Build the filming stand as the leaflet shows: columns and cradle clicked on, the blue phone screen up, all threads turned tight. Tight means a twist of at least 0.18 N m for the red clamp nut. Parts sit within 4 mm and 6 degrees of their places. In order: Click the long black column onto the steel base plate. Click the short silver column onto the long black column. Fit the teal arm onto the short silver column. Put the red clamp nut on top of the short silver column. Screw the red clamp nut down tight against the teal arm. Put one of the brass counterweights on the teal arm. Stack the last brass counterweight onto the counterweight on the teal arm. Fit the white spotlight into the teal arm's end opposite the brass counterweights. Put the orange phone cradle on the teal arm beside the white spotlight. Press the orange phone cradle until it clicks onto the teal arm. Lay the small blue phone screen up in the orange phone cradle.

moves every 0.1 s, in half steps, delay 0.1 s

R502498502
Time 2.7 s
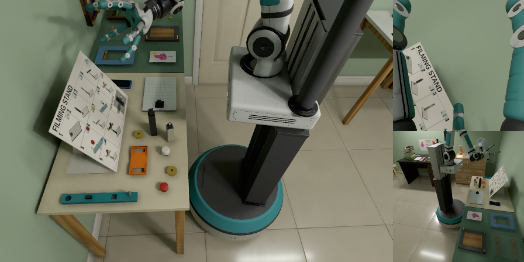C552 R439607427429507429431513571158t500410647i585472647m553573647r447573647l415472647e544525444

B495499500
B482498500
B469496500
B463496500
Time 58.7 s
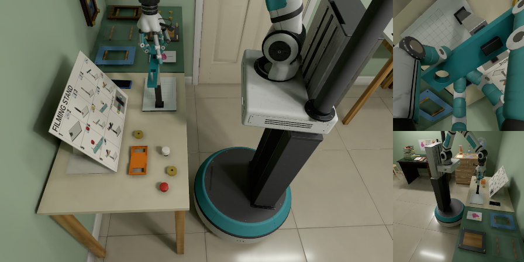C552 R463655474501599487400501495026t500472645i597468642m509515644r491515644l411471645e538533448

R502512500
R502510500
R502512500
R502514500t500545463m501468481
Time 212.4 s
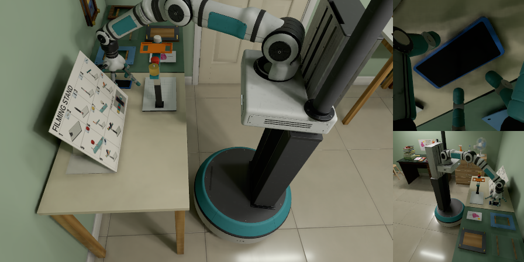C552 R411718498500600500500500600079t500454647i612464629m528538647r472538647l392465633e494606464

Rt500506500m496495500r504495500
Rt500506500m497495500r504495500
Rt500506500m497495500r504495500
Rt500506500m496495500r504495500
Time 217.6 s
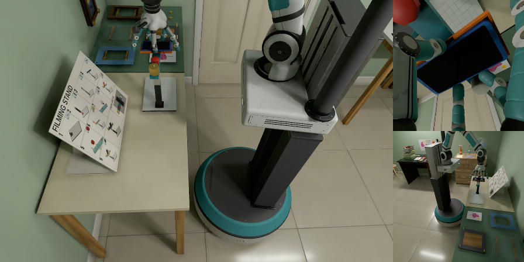C552 R465653484500600509496491600060t500462647i589471645m522530646r478530646l411471645e541531445

R502508500
R502498500
hold
hold
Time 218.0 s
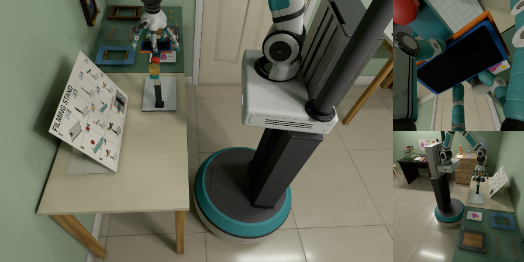C552 R465653484500600508496492600060t500462647i589471645m522530646r478530646l411471645e541531445

Rm499485496r501485496
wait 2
Rt500516494m497490497r503490497
R504500500t500506498m500495499r500495499
Rt500499500m501500500r499500500
Rm501500500r499500500
Rm501501500r499501500
Rt500499500
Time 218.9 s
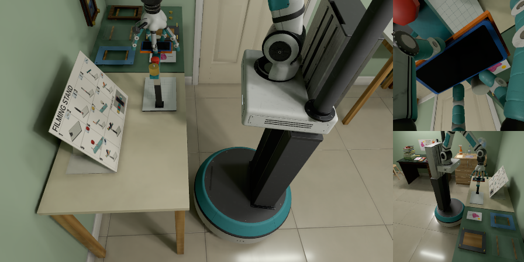C552 R465653484500600508496492600063t500460647i589471645m523531646r477531646l411471645e541531445

Rt500498500m502502500r497502500
Rt500493500i507498497m505506500r495505500l493498497
Ri515495491m506508500r493508500l485495491
Ri515495491r495507500l485495490
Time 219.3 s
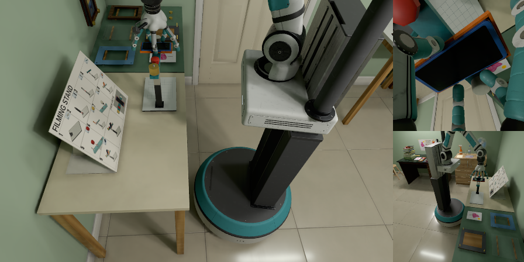C552 R465653484500600509496491600072t500455647i593470644m525535646r474535646l407470643e541531445

Ri512496491m501502500r499503500l486495490
Ri510497492r501500500l490496492
Ri507497494l493497494
Ri505498495
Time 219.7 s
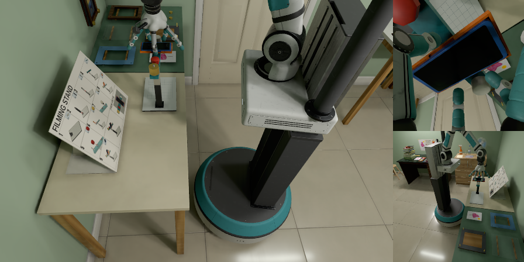C552 R465653484500600509496491600080t500453647i609465633m528538646r472539646l391464632e541531445

R502494500l498499498
R504470500
R508440497l499500499
R522420493492500501500i502499498
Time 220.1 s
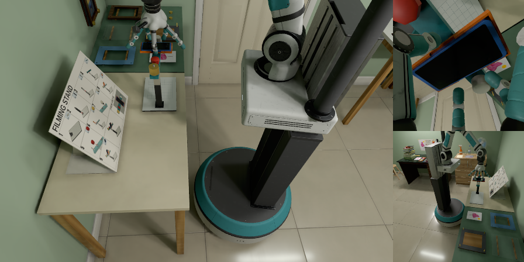C552 R465649484500600509496491600079t500453647i609465633m528538646r472539646l388463629e545529444

R533414486484500501500i502499498
R533426486491500509500
R527444488503500520500
R523458490512500527500
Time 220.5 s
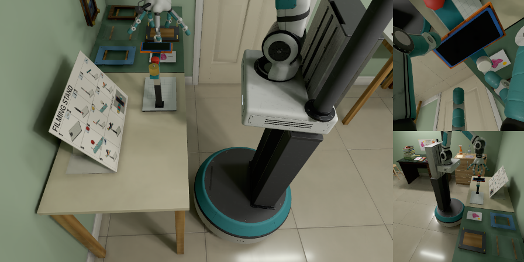C552 R471633481495600503496497600079t500453647i608465634m528538646r472539646l387463629e559525438

R519464491514500529500
R518470493514500527500
R516472495512500525500
R516470495507500518500
